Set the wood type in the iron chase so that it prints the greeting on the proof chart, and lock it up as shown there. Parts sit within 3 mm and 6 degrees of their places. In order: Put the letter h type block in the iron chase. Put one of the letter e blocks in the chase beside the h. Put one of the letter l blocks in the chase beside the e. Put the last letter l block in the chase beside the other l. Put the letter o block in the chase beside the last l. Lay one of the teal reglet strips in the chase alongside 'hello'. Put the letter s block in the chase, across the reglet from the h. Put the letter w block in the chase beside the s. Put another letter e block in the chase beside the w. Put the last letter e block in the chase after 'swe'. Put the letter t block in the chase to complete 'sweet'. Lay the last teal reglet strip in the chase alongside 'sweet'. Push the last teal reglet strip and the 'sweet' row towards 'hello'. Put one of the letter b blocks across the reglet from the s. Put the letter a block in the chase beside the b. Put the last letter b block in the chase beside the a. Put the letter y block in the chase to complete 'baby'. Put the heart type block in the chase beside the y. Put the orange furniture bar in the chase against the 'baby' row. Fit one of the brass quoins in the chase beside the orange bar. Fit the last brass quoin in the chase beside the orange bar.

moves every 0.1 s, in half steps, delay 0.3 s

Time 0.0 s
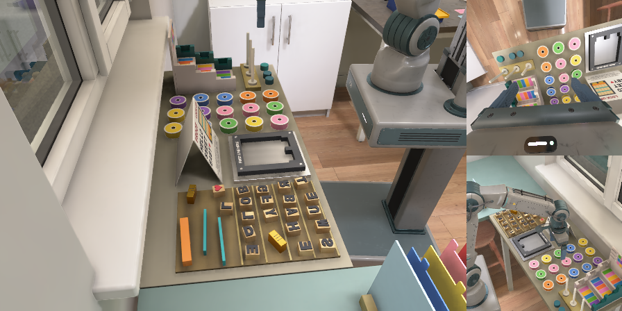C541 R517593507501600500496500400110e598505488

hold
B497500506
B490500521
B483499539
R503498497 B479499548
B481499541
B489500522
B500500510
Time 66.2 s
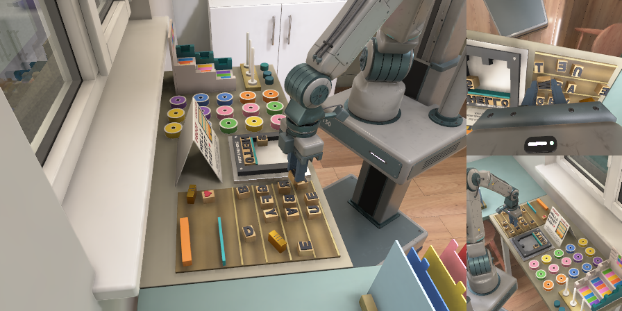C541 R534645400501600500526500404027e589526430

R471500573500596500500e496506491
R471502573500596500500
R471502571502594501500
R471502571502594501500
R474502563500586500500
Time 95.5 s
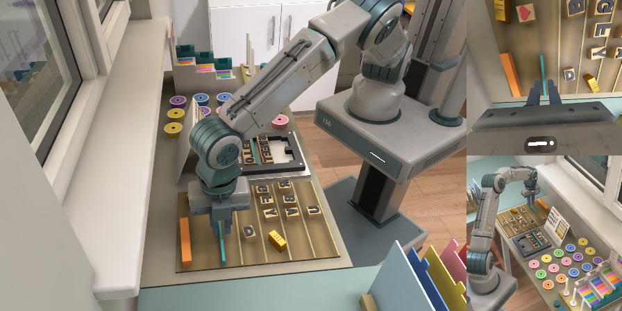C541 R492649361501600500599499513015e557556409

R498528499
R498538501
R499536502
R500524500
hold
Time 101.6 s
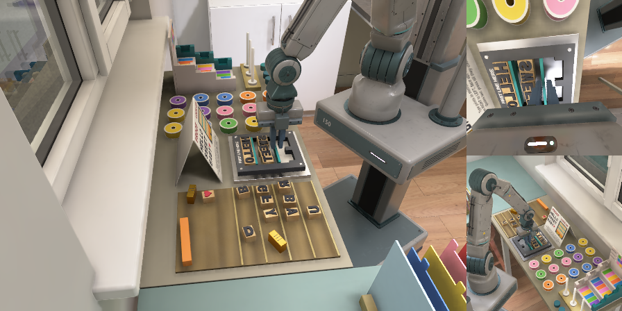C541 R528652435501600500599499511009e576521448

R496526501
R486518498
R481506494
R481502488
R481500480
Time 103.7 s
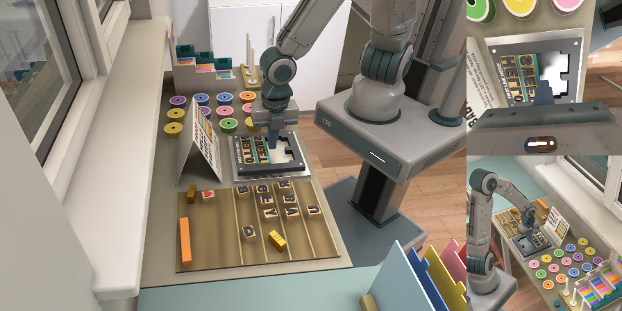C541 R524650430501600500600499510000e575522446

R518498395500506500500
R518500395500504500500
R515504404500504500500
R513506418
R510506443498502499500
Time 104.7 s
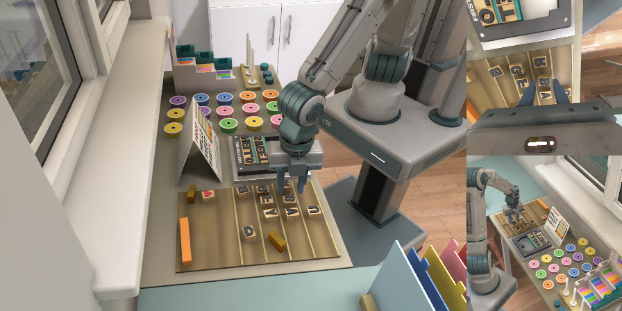C541 R531649389501600500600499503035e581530427

R500514500
R499526502
R499530502
R499522502
R500514500
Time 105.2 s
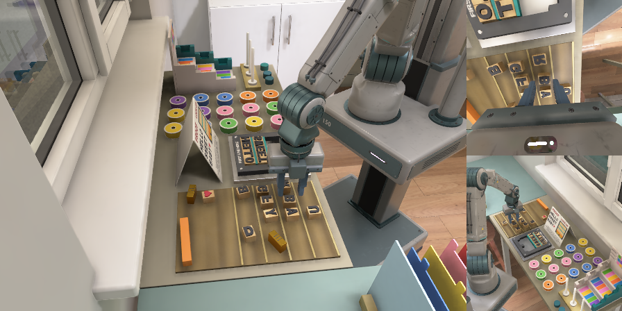C541 R531650388501600500600499503035e580530426

hold
R500502500
R500500500500500500485
hold
R500498500
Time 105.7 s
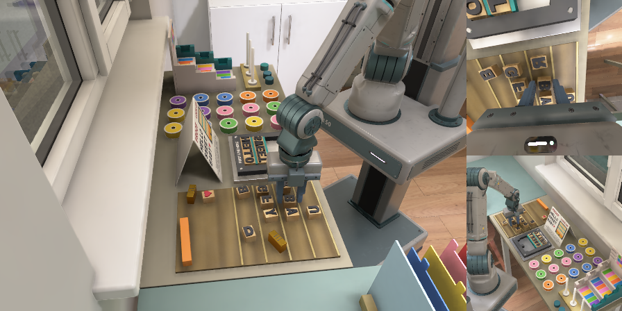C541 R531655388501600500600499503035e578532424

hold
R500496500
R500482500500500500492
R499466502
R499460512e517482520
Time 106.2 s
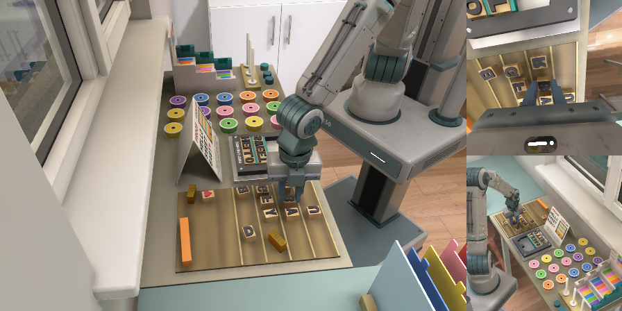C541 R531655388501600500600499503027e578532424

R499464525
R497474547500498500500
R494484571
R493490591500496500500
R492492602
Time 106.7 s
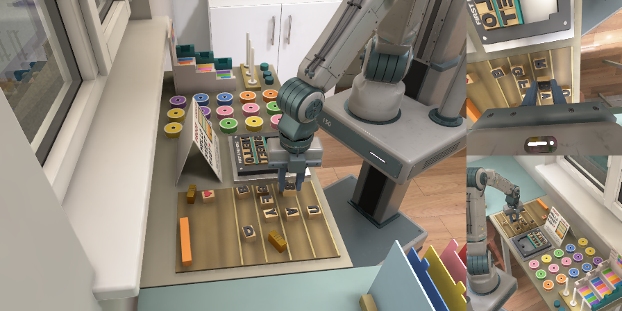C541 R530646393501600500600499504027e582527430

R493494606502496501500
R493498606502496501500
R494500607501496498500
R493500606500496500500
R493502596
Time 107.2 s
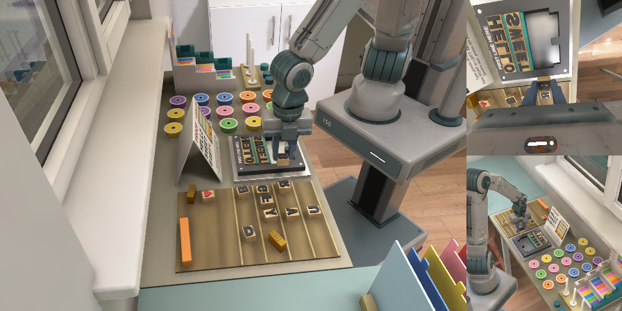C541 R528645416500600500600500507027e581522442

R493504581502498501500
R496506559
R498504537500498500500
R499502516500498500500
hold
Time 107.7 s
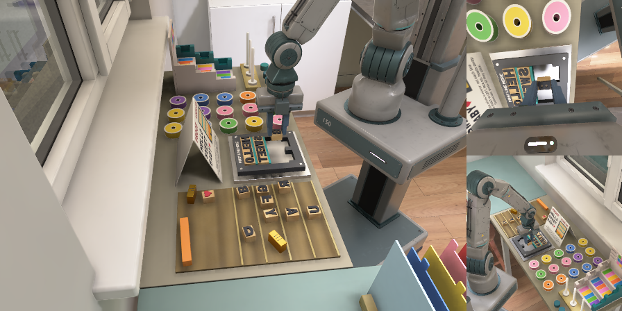C541 R527645442501600500600499510027e580519455

hold
hold
R498516499
R498532501e479512471
R499536502
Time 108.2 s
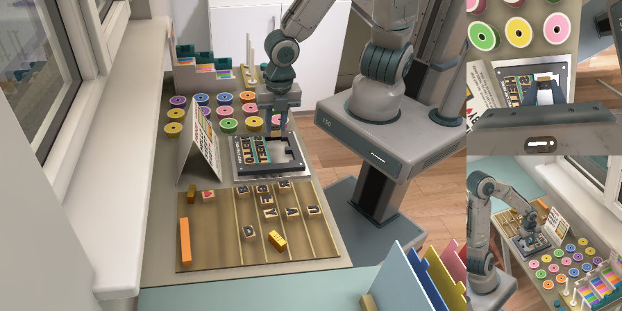C541 R527646444501600500599499511027e580519456

R499528502
R499520504
R499512504
hold
hold
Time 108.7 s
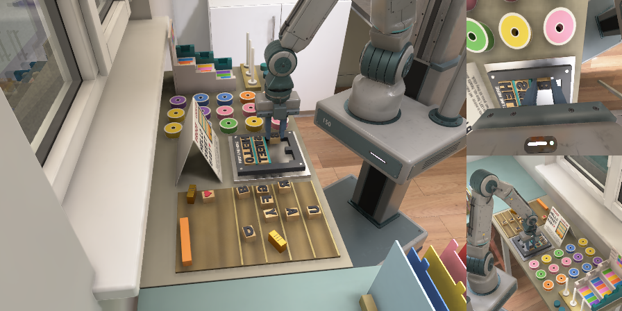C541 R526653444501600500599499510027e575521451

hold
R499500502502500501510
R499500502502500501504
R498498499
hold
R500498500
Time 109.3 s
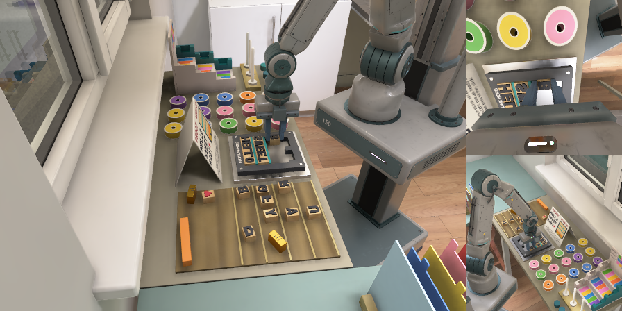C541 R527654444501600500599499510036e574522450

R500492500
R501486498
R501478490
R501474475
R503478453
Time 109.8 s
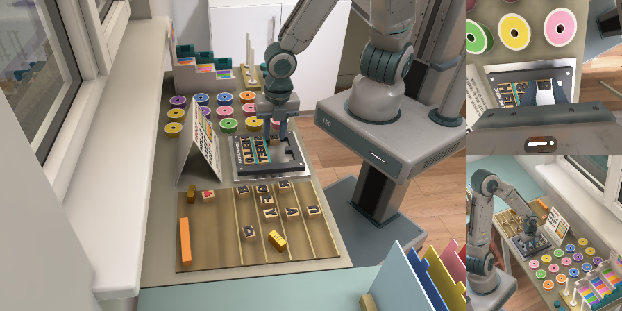C541 R526653444500600500599500511031e575521451

R505486431498500499504
R505494410
R508496400
R507498394
R507498394
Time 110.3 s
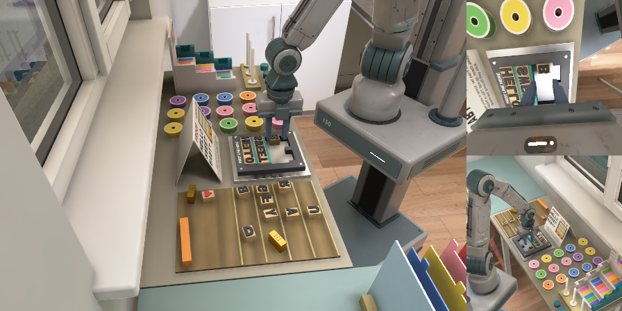C541 R527647433500600500599500510035e579521448

R507500394500500500500
R507502396e506524441
R507504396
R507504396
R508504407
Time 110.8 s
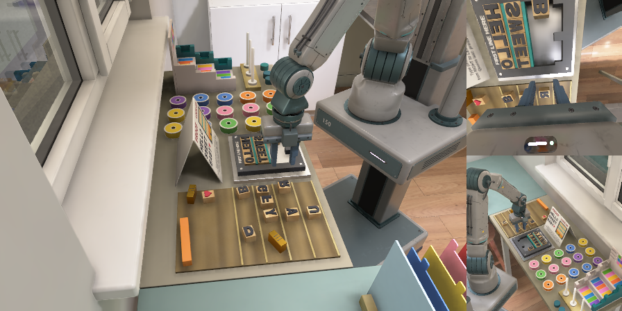C541 R529647405501600500599499511035e581526435

R506506421
R504506443
R502506465
R501502484
hold
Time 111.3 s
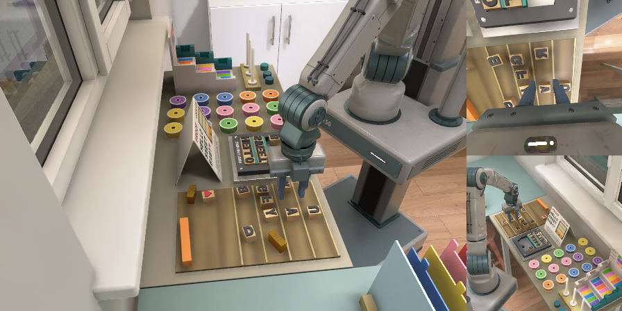C541 R531648383501600501599499510035e581531424

R500500500
hold
R499502502
R499514502
R499526502
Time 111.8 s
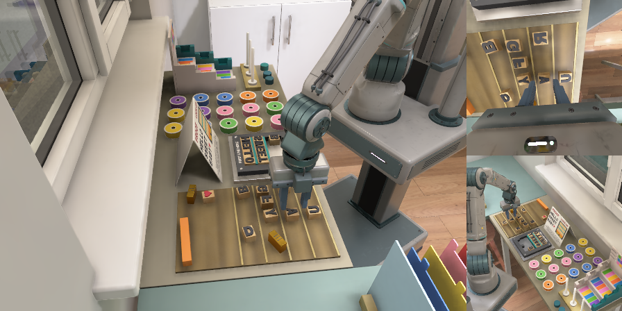C541 R531649378501600500599499510035e581533421

R500530500
R500522500
R500514500
R500506500500500500485
hold
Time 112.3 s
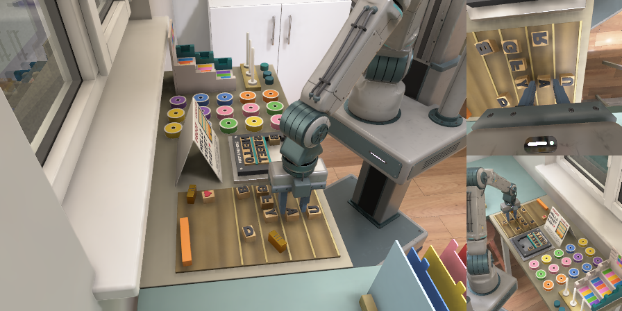C541 R531653378501600500599499510035e580535419

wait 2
R500498500500500500492
hold
R500494500
R499482502
R499468502500502500500e514488510
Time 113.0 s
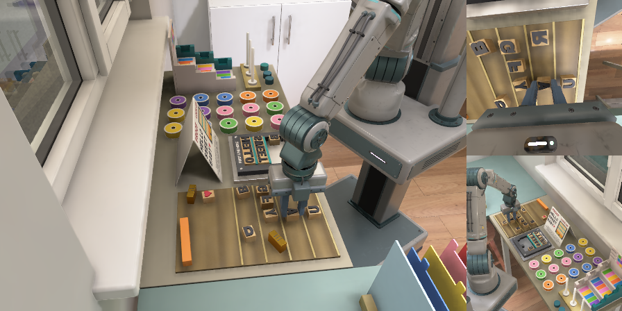C541 R531655378501600500599499510027e579536419

R500462506500510500500e517486513
R499466512500522500500e516484517
R498476529500542500500e516486517
R496486543500562500500e516486515
R497492555501580498500e519486514
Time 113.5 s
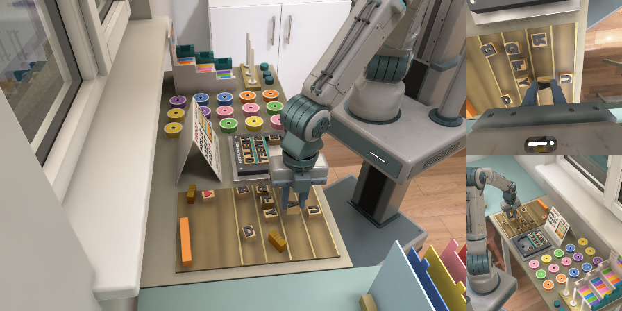C541 R531648380501600500600499503027e582532422

R495494561501590498500
R496494563500594500500
R496496563500596500500
R496498563500596500500
R496498563502594501500e519494506
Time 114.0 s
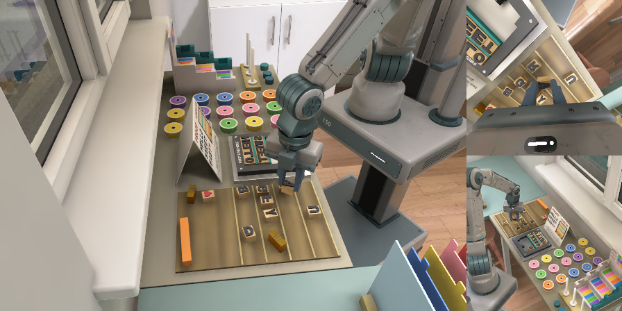C541 R530645393501600500577499436027e587529426

R496496563502596501500e520496502
R496498563500596500500e516498501
R494500565500596500500e513500499
R496500565500594500500e510502495
R496500563500594500500
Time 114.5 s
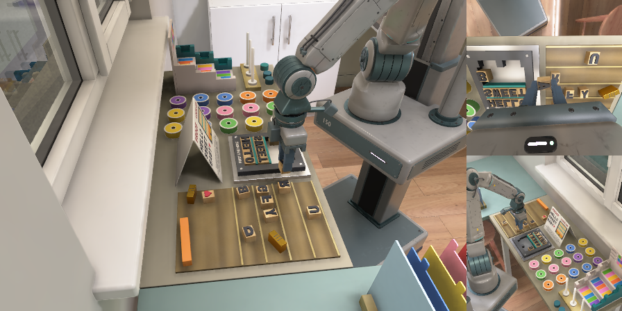C541 R529645410501600500500500400027e591527428

R496502563500596500500
R494502563500596500500
R494502563502594501500
R496502557502586501500e501516473
R496504549500574500500e499518475
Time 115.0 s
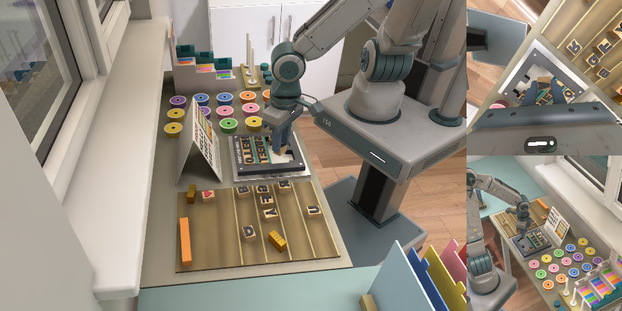C541 R528645425501600500429501429027e593527427

R498504535500552500500e497514482
R498502522500532500500e497508489
R499502510500514500500
R501502504
R502500501500500500500
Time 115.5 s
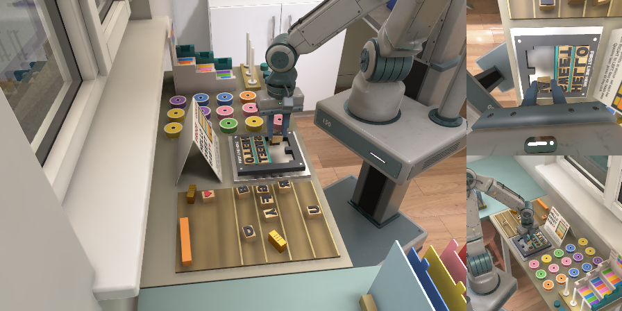C541 R527646437501600500401501486027e592531422

hold
hold
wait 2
R498516499
R498532499
R498536499
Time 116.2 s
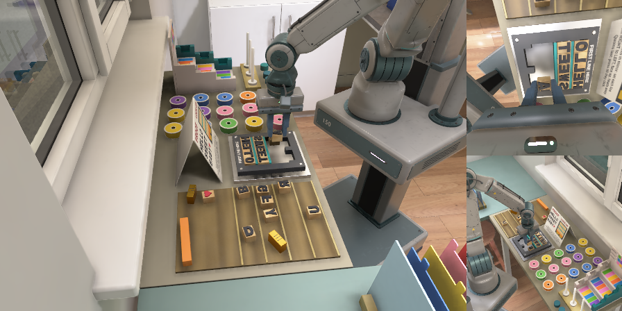C541 R527646438501600500401501490027e592531421

R499530502
R499520504500500500500
R499512504
hold
hold
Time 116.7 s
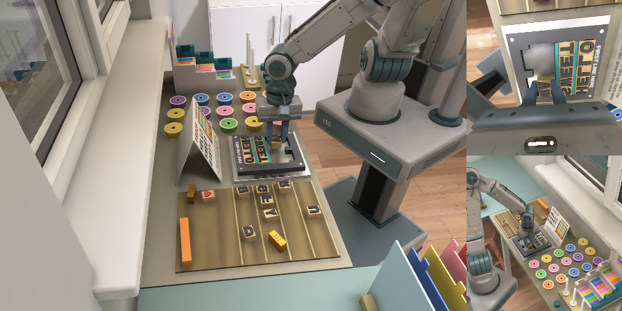C541 R527653438501600500401501490027e586534418

hold
R499500502500500500510
R499500502500500500504
R499498502
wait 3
R500500500
hold
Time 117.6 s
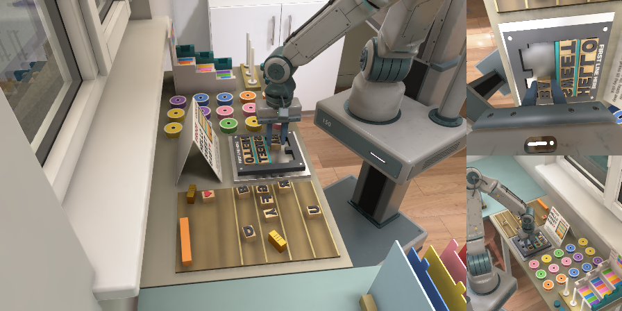C541 R527654438501600500401501490027e586534419

R500496500
R500490500
R497482495
R494474486500498500500
R485474471500496500500
R476482454500494500500
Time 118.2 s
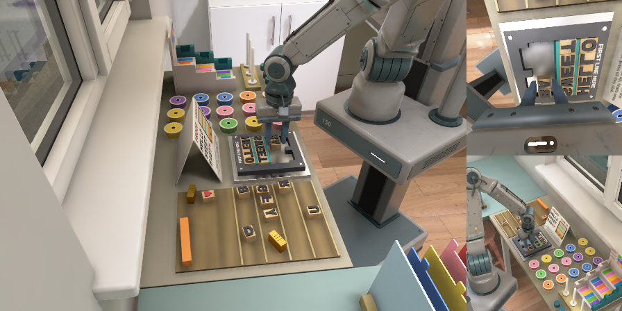C541 R527653439501600500401501490031e587534419

R466490438500492500504
R459494426500490500500e494530463
R456496421500490500500e489534459
R457500417500490500500e486536463
R457502417498488499500e482536468
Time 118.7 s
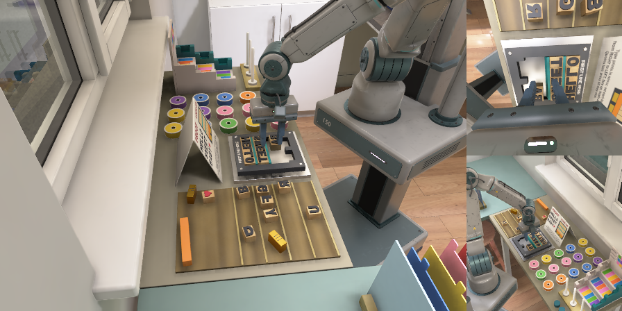C541 R522648430501600500401501486035e589535416

R455504418498488499500
R457504423499490502500
R462504431499492502500
R472506446500492500500
R481506465
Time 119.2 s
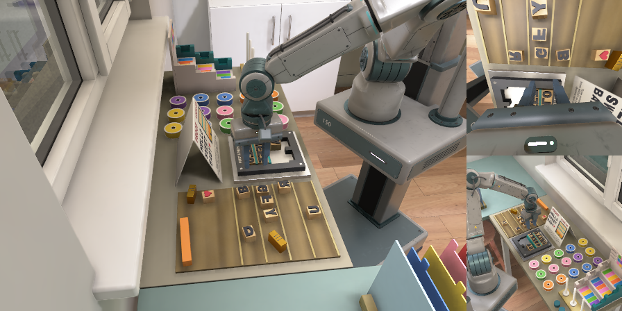C541 R510648408502600500403502476035e585545407

R491506481
hold
hold
hold
R500500500
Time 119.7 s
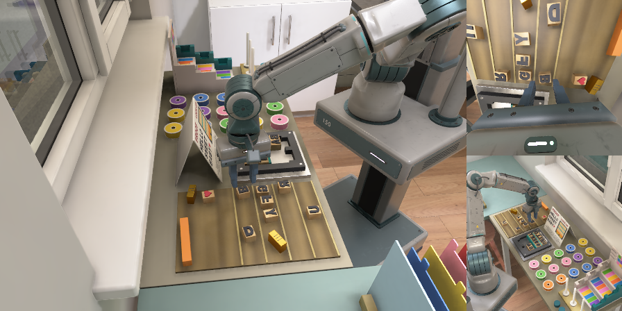C541 R504649396502600501404502471035e581551402

R498508499
R498520499
R500528500
R500528500
R499518502
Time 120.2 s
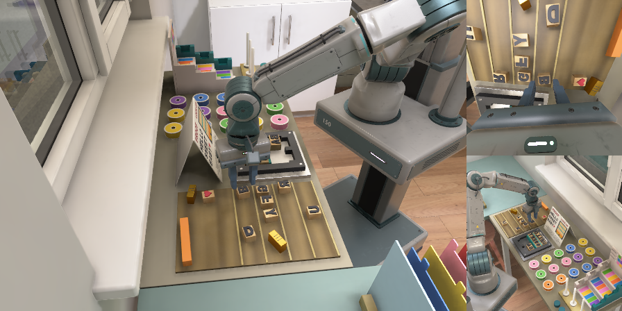C541 R503651396501600500404502471035e580552402

R499510502
R500504500498500499485
R501500498
hold
hold
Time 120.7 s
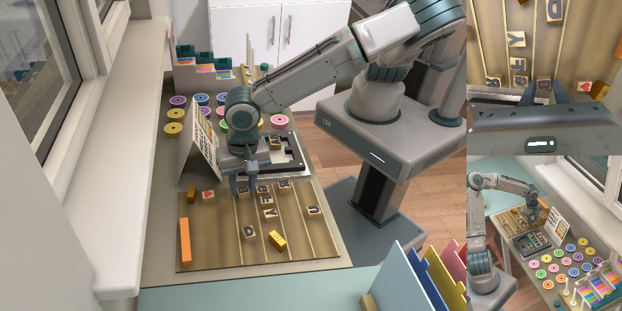C541 R503656396502600500404502471028e579554401

R500498500500500500492
hold
R500488500
R500474500
R501464502500496500500e513486506
R502464507500486500500
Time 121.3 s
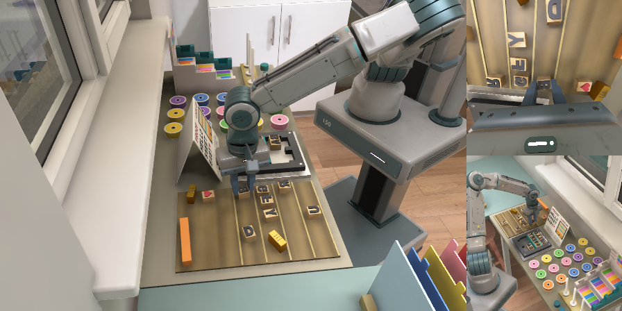C541 R504655395502600500404502471027e579553401

R506470514500470500500
R514480523500452500500
R520488531500434500500
R523494536502420501500
R524494540502412501500
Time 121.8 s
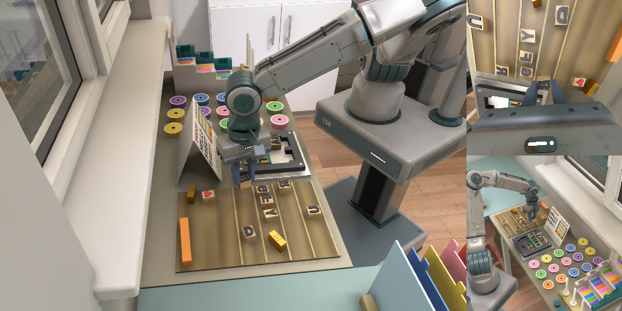C541 R504647397502600500410501457027e581549404

R526494541500410500500e500458550
R526496541500410500500
R526498541500410500500
R524498540501410498500
R524498540501410498500
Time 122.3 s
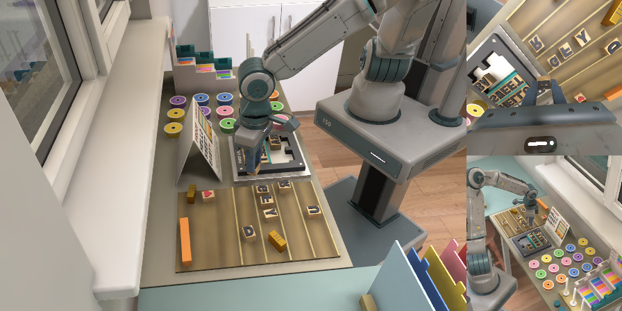C541 R511645407501600500463500407027e581537416

R526498539502410501500
R526500539500410500500e500472550
R526500539500410500500e501476546
R524502538500410500500
R526502539500410500500
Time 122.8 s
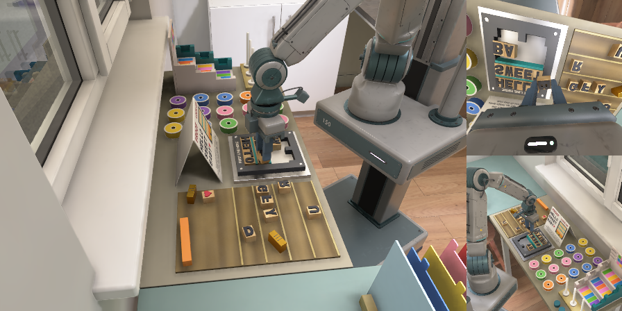C541 R518645418501600500551499414027e580526433

R526502541500410500500
R524502538502416501500
R522502533502424501500
R518502526500440500500
R512502518501460498500
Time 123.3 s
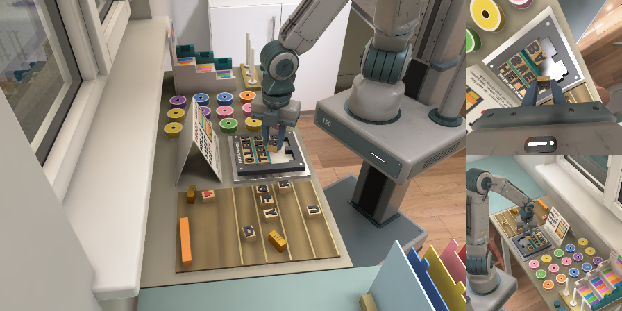C541 R525645428501600500597499477027e580521446

R505502510501478498500
R501502502500490500500
hold
hold
R500516500
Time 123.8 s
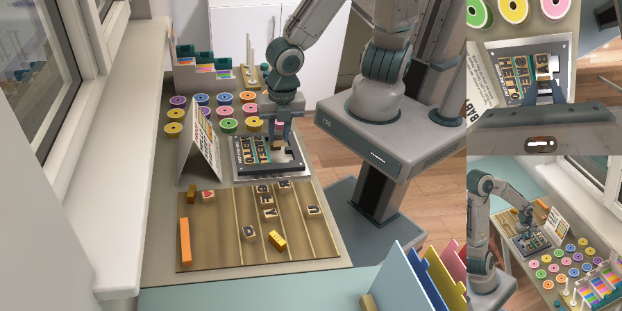C541 R528646432501600500599499511027e580520451

R500530500
R500534500
R499528502
R501520504
R499512504
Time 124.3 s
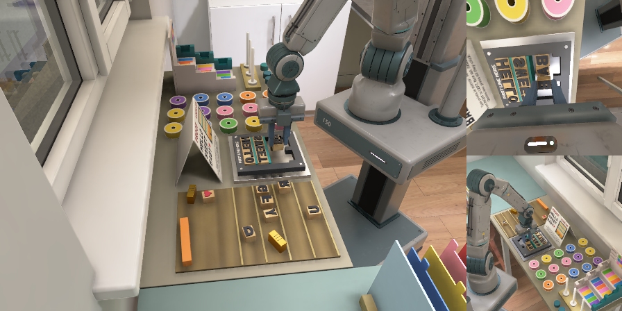C541 R528650432501600500599499511027e578521449

R499506502
hold
hold
hold
R501500502500500500510
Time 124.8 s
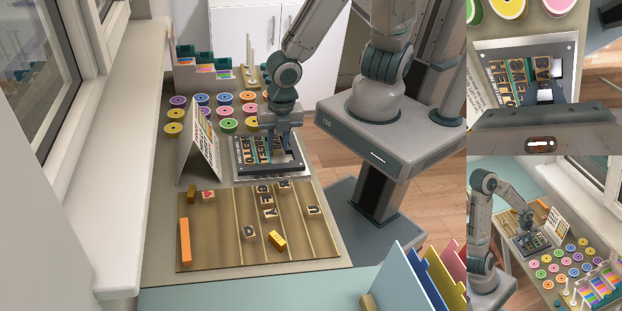C541 R527654433501600500599499510027e575522446

R499498502500500500504
R499498502e506500493
hold
R501496498
R500490500
R500482494
